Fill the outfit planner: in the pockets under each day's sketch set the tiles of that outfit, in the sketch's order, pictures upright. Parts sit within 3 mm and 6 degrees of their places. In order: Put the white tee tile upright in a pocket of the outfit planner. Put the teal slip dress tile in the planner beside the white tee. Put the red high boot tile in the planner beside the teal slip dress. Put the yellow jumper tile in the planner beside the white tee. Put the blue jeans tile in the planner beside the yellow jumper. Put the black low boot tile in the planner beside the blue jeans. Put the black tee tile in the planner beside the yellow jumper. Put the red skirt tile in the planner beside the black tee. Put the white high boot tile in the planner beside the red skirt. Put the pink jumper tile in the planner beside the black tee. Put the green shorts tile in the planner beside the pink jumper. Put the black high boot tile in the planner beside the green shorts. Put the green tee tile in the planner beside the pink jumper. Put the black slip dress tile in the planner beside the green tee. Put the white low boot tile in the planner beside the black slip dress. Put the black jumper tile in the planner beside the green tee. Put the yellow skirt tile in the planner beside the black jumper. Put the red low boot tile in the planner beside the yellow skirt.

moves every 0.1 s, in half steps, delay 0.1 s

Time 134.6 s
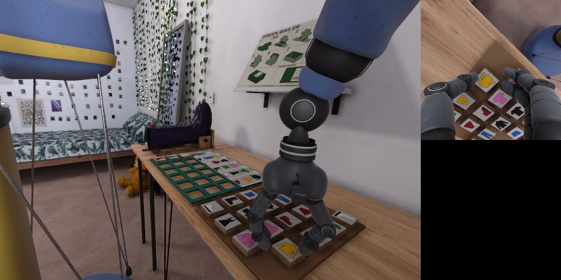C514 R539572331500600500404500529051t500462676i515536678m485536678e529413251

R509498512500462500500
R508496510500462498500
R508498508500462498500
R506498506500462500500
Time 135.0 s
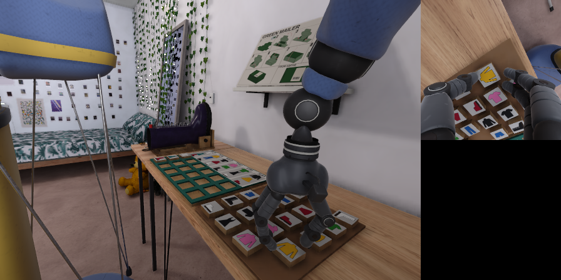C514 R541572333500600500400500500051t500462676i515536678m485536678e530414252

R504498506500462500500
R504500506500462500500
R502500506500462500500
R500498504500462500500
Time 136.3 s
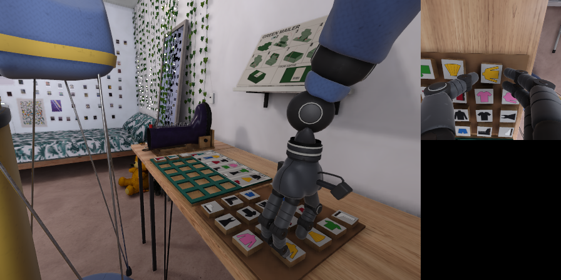C514 R543574335500600500413500450051t500462676i515536678m485536678e532415254

R498520500
R498516500
R498510500
R498504500
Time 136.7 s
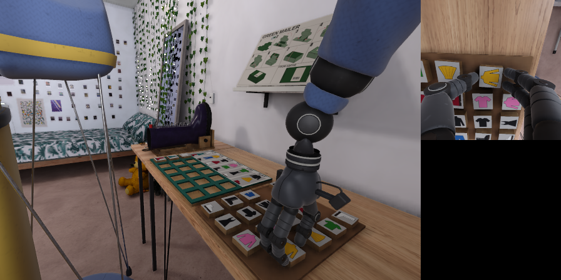C514 R543578334500600500414499449051t500462676i515536678m485536678e534417256

hold
hold
Rt500503500i500497500m500496500
Rt500504500i500496500
Rm500496500
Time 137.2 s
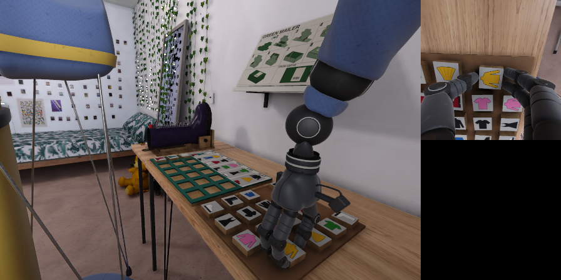C514 R543579334500600500414500449049t500463676i515535678m485534678e534417257

Ri500498500m500498500
Rt500510497i500493498m500492498
Rt500518495i500486497m500486497
R496496500t500521494i500484496m500484496
R496484500t500521494i500483496m500483496
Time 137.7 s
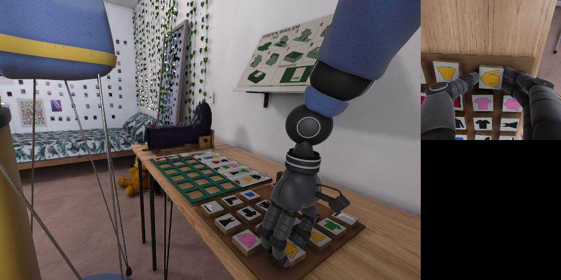C514 R543579334500600500414500449045t500466676i515533678m485533678e534417256

R496470504
R491456516
R482448533
R469460564
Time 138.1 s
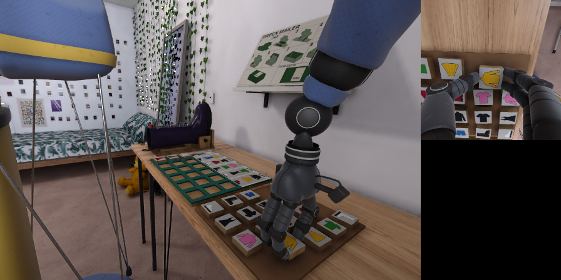C514 R542572337500600500414500449044t500466676i515533678m485532678e533415255

R458478588e553516558
R453490600498498500500
R449492611
R449496607
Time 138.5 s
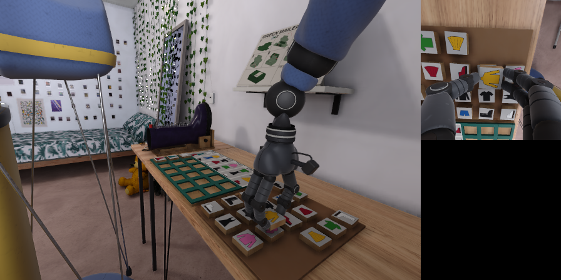C514 R533568356500600500414500448044t500466676i515533678m485532678e546420271

R448498597500498502500
R450496596e557526603
R451496598
R453498600500498500500
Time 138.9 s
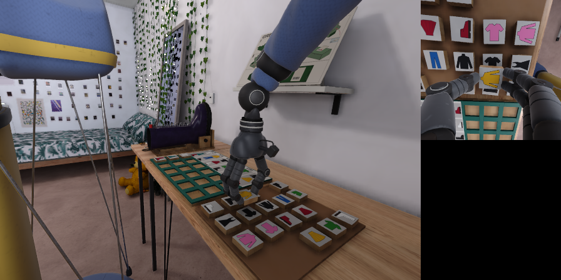C514 R523568377500600500415500448044t500466676i515533678m485532678e559426295

R451498598
R451498600500498500500e536528624
R452498596e530522625
R454504592
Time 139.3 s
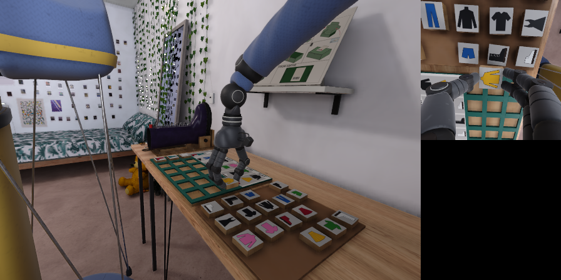C514 R513568399500600499415499447044t500466676i515533678m485532678e568433324

R460510580500498500500
R469522560
R482532537
R489530515
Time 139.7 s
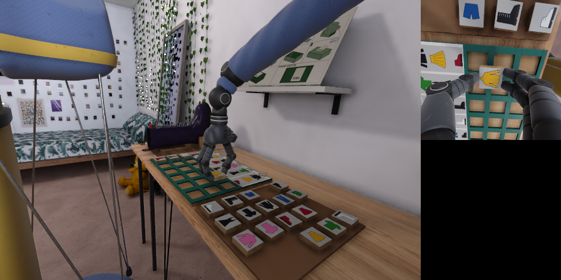C514 R506572415500600499416499446044t500466676i515533678m485532678e569440342

R496520502502498500500
R498508500
hold
hold
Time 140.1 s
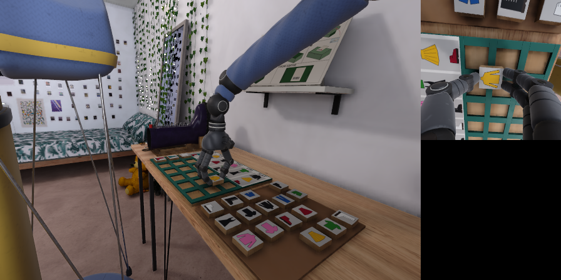C514 R506577416500600500416499445044t500466676i515533678m485532678e569442342

Rt500516496i500488497m500487497
Rt500505499i500496499m500496499
Rt500499500i500501500m500501500
Rt500498500i500502500m500502500
Ri500502500m500502500
hold
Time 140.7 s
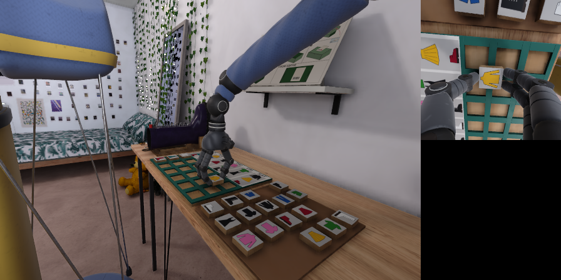C514 R506577416500600500416499445049t500463676i515535678m485534678e569442342

hold
R498488500
R498478500
R496470500m500501500e502482500
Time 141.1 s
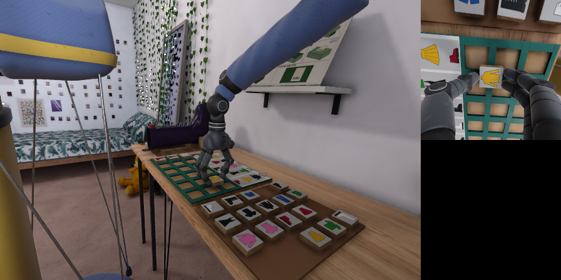C514 R506575416500600500416500445050t500463676i515535678m485535678e569441342

R496470500t500499500i500501500e504478500
R498480502m500501500
R498492500
hold
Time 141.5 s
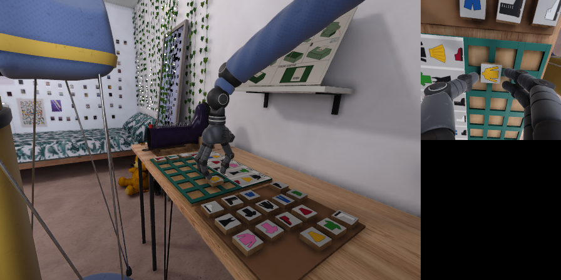C514 R506571416500600500416500445051t500463676i515536678m485536678e570438342

hold
hold
R496496500498502500500
R496496500498514500500
R498496502500528498500
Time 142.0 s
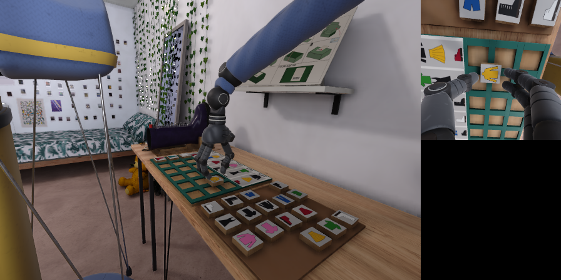C514 R506571416499600499414499449051t500462676i515536678m485536678e570438343

R498496500500536498500
R496496500500538500500
R496496500500538500500
R498496500500538500500
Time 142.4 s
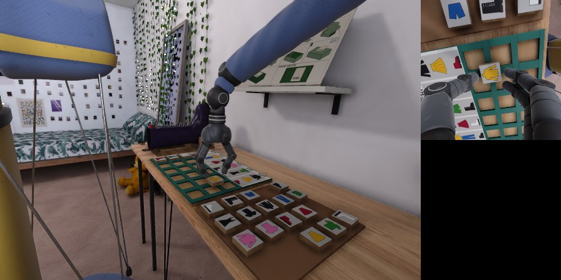C514 R506570416500600499403500475051t500462676i515536678m485536678e569439342

R498494500500538500500e500498490
R496494500500538500500
R496496502500540500500
R496498502500538498500
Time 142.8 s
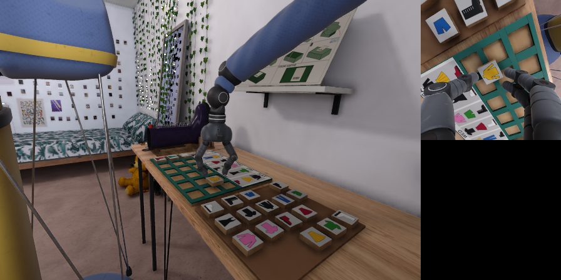C514 R506570416499600499400499505051t500462676i515536678m485536678e569440341

R496498502500538498500
R496498502500538500500
R496500500500538500500e501500488
R496500500500538500500
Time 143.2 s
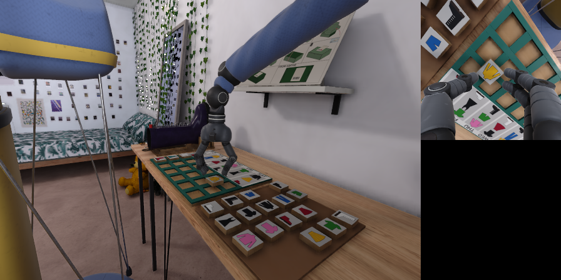C514 R505570416500600499406500533051t500462676i515536678m485536678e569441341

R496500500500538500500
R496500500500538500500
R498500500500540500500
R498498500500540500500
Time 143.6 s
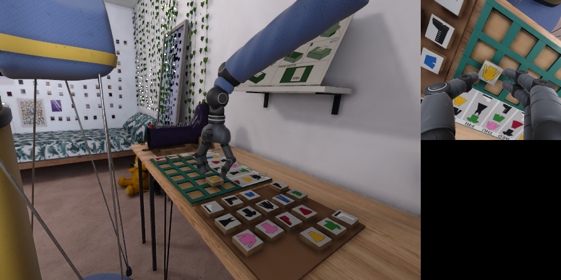C514 R505570416499600499420500560051t500462676i515536678m485536678e568442340

R498498500500538498500e500502492
R498498500500536498500
R496498500500536500500
R496498500500532500500
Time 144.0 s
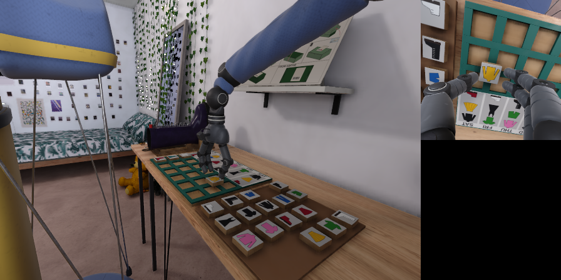C514 R505571416500600499440501580051t500462676i515536678m485536678e568443340

R498498500500520500500
hold
hold
hold
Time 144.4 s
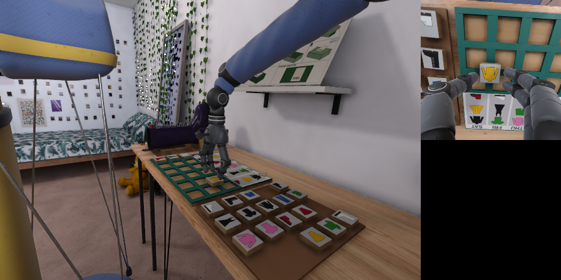C514 R505571416500600499447501585051t500462676i515536678m485536678e568444339

R498504498
R500514498502498498500e500500490
R500520498e498506490
R500522500e496512492
R498520500
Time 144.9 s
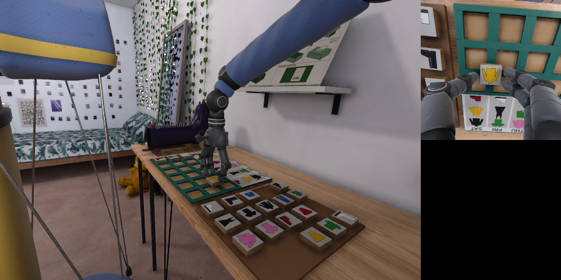C514 R506574416500600500447500585051t500462676i515536678m485536678e567446339

R498512500
R498504500
hold
R496498500
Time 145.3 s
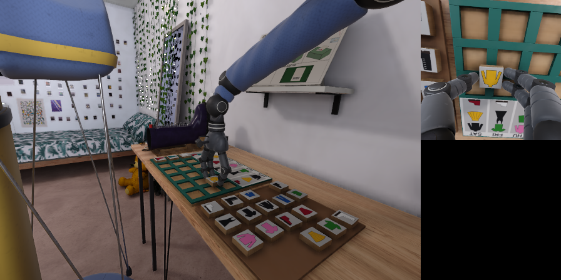C514 R506577416500600500447500585051t500462676i515536678m485536678e567447339

hold
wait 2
Rt500504500i500496500m500495500
hold
Ri500496500m500495500
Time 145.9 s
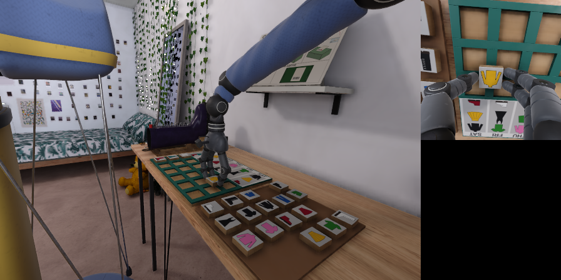C514 R506577416500600500447500585048t500464676i515535678m485534678e567447339

Ri500498500m500498500
Rt500511498i500492499m500492498
Rt500519495i500486497m500486496
R498492500t500521493i500485496m500483495
R498480500t500522493i500483495m500482495
R492464510
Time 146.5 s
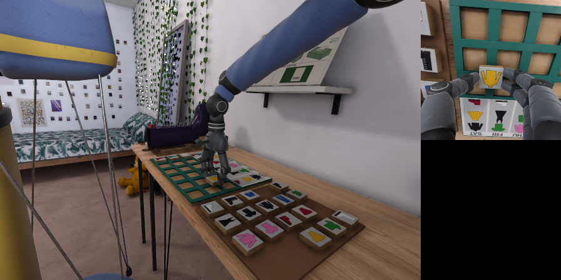C514 R506576416500600500447500585044t500466676i515533678m485533678e567446339

R485450527
R476452551
R464468576e505496596
R454482592498500500500e498506618
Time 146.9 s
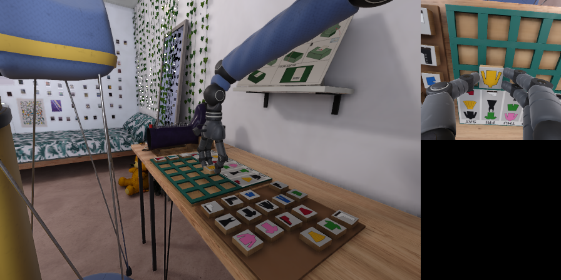C514 R501567426500600500447500585044t500466676i515533678m485533678e569444352

R453490600e492506623
R453496598e490484631
R452498596e484482629
R452496596e477496613
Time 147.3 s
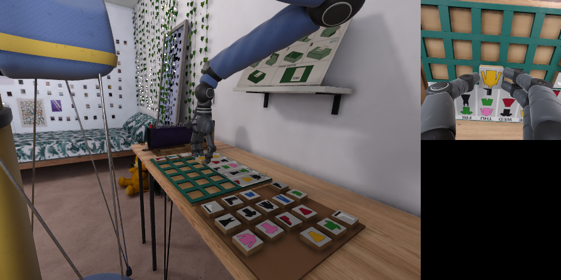C514 R492566448500600499447501585044t500466676i515533678m485533678e566442382

R454498596e471510599
R454500592e471490601
R458508586e469476602
R465516572e472492575
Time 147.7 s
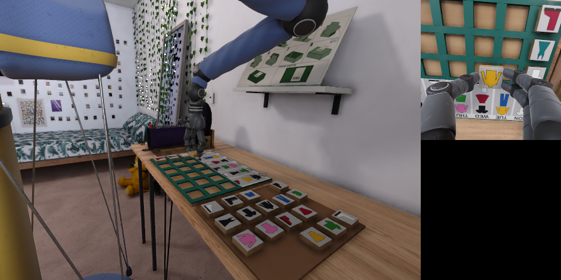C514 R483567468500600499447501585044t500466676i515533678m485533678e559440406

R474526549e478516541
R485528523e487524515
R494524508e494518502
R498514502502502500500
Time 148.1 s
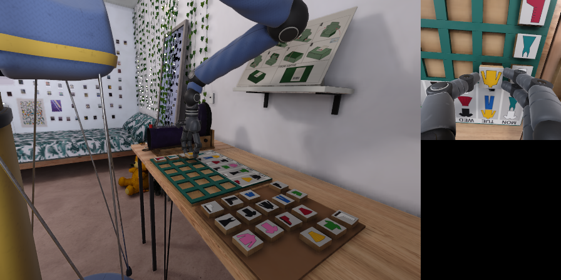C514 R479573475500600499447501585044t500466676i515533678m485533678e555444413

R498504500
hold
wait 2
R498498498
R498500498
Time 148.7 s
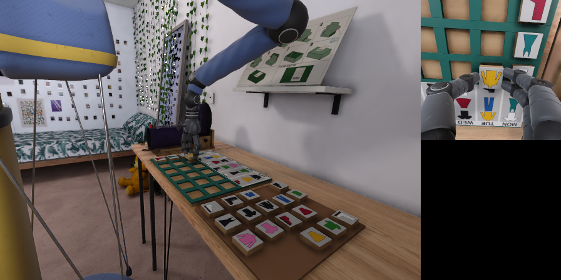C514 R479574475500600500447500585044t500466676i515533678m485533678e555444413

R498500498
hold
hold
R496502500
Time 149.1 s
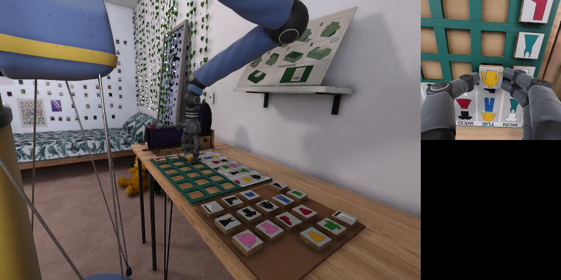C514 R479574475500600500447500585044t500466676i515533678m485533678e555445413

R496506498
R498506498
R498506500500498500500
R498506500
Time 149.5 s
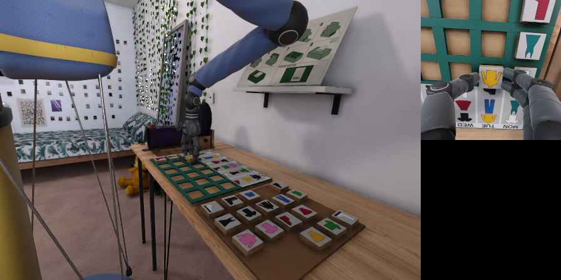C514 R479576475500600500447500585044t500466676i515533678m485533678e554446413

R498506500500500500500
R498504500
R498502500
hold
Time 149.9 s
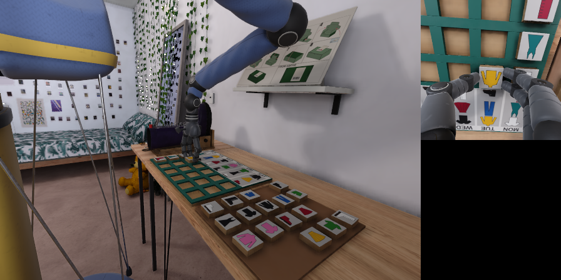C514 R479578475500600500447500585044t500466676i515533678m485533678e554447412

R498500500
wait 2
Rt500516496i500487497m500486497
Rt500505499i500495499m500495499
Rt500499500i500501500m500501500
Rt500498500i500502500m500502500
Rt500498500i500502500m500502500
hold
R496496500
R496486500i500501500m500501500
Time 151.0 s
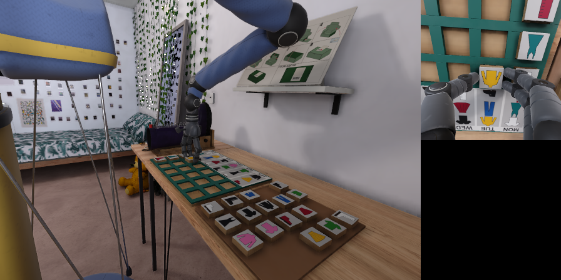C514 R479578475500600500447500585050t500463676i515535678m485535678e554447412

R500472498
R515460481500506500500
R532456460500514500500t500499500
R553466439500524500500e540468422
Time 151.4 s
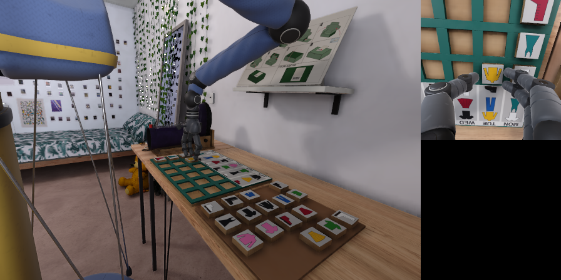C514 R482572472500600500450500587051t500463676i515536678m485536678e558442406

R567482427500534500500
R572492421498538500500
R572498417498538500500
R572498421500538500500e528486381
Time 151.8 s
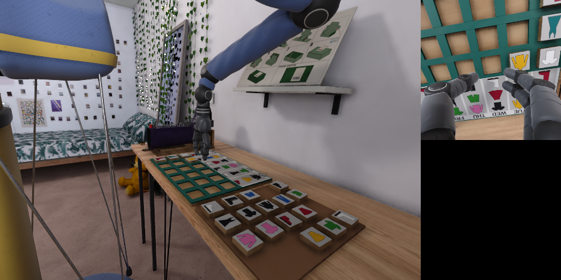C514 R497568456500600500473500596051t500463676i515536678m485536678e567439383

R570498419500536500500e524482379
R572496421500536500500e516484379
R572498419498538500500e512486377
R572498419498538500500e504486382
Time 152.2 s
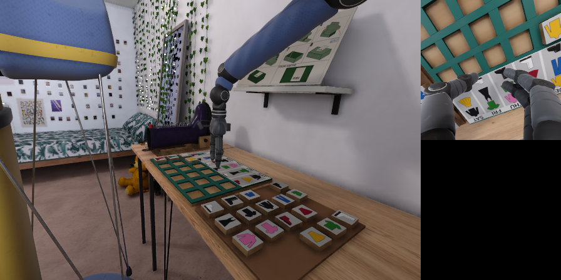C514 R513568438500600500501500600051t500463676i515536678m485536678e571435357

R572498419500536498500e500482380
R572498419500536498500
R572498419500538500500
R572498419500538500500
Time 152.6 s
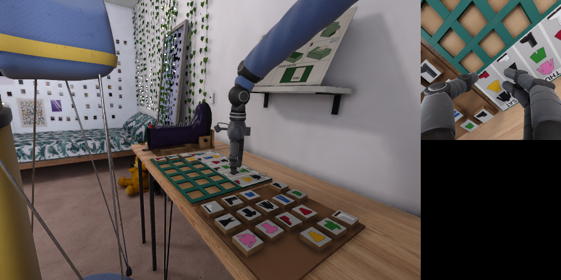C514 R529568420500600500529500596051t500463676i515536678m485536678e570431331

R572498419500538498500e481478395
R572496421500536498500e479474401
R572496421500536500500e473482405
R566500423500538500500e472488413
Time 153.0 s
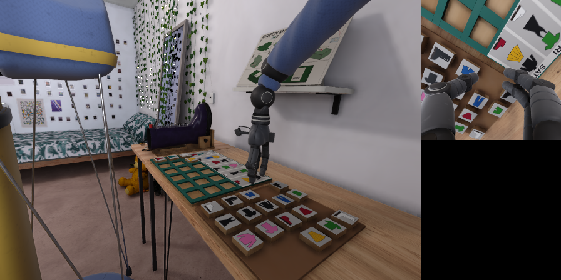C514 R545568402500600500555500584051t500463676i515536678m485536678e565427308

R563502429500538498500e475488429
R551508444500538498500e479494447
R538512458500536498500e484500465
R519516477500526500500
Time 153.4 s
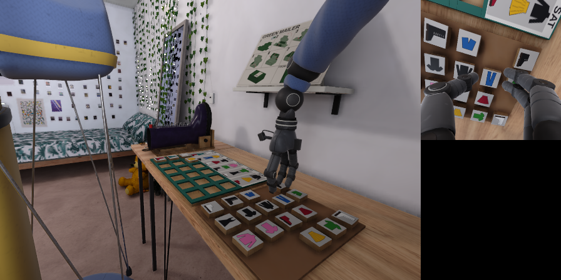C514 R558570387500600500577500564051t500463676i515536678m485536678e560425296

R504516494500518500500
R496510500
R496502500
hold
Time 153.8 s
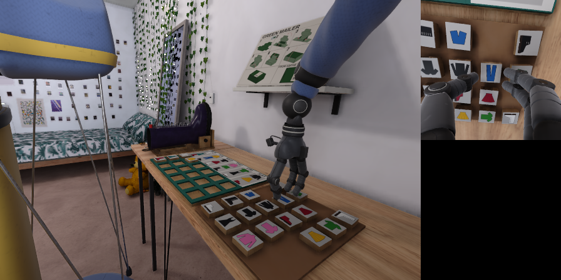C514 R560573385500600500584500555051t500463676i515536678m485536678e560426296

R498496500
hold
hold
R496496502
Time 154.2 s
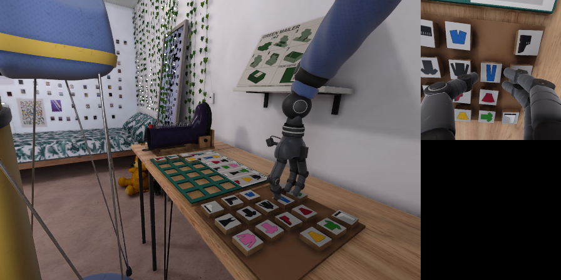C514 R560573385500600500583500555051t500463676i515536678m485536678e560426296

hold
R498496502
hold
hold
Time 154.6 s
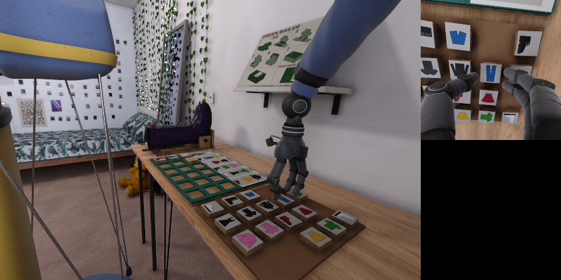C514 R560573386500600500583500555051t500463676i515536678m485536678e560426296

hold
R496504502
R496512502
R498518502
R498520500
